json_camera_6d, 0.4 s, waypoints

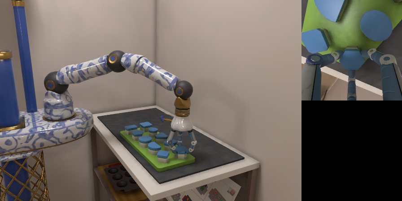R 124 201 1078, -1 96 26, 88 -11 46, 45, tips 0 -29 146, 26 15 146, -27 16 145. Base. Camera 542, 0 -96 -27
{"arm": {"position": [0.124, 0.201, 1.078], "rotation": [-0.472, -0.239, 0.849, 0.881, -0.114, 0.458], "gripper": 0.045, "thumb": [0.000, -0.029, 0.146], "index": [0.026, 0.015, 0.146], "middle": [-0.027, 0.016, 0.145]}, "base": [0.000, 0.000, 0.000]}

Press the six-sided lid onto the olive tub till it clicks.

{"arm": {"position": [0.124, 0.201, 1.078], "rotation": [-0.472, -0.244, 0.847, 0.881, -0.110, 0.459], "gripper": 0.025, "thumb": [0.000, -0.025, 0.144], "index": [0.020, 0.012, 0.144], "middle": [-0.021, 0.013, 0.143]}, "base": [0.000, 0.000, 0.000]}
